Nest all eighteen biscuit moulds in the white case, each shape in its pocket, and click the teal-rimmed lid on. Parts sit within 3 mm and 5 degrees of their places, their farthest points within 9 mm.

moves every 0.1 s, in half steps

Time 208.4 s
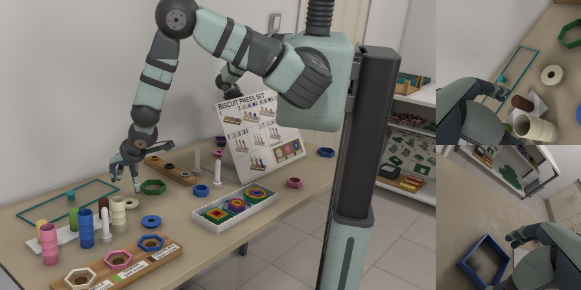C522 R543654690500600499596500526077t513495605i520584605m505583605r491534555e538556645 L444631502500600500573500432081t512509604i520413605m505412605r492466555e482518472

hold
hold
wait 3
R501496496
hold
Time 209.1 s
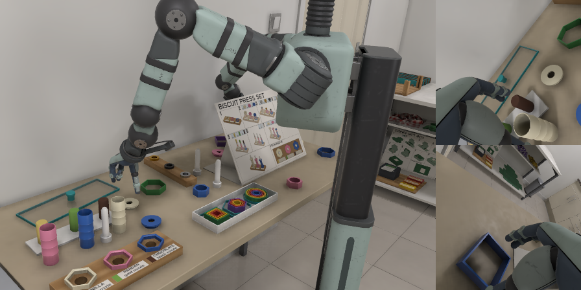C522 R543654690500600500596500526077t513495605i520584605m505583605r491534555e538556645 L444631502500600500573500432081t512509604i520413605m505412605r492466555e482518472

hold
hold
R512502503
R519506505
R519512505
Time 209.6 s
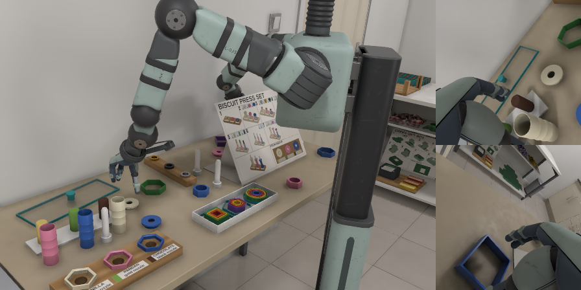C522 R545655691500600500596500526077t513495605i520584605m505583605r491534555e539557645 L444631502500600500573500432081t512509604i520413605m505412605r492466555e482518472

R512518503502500501500
R506524500
R501526496
R499524496
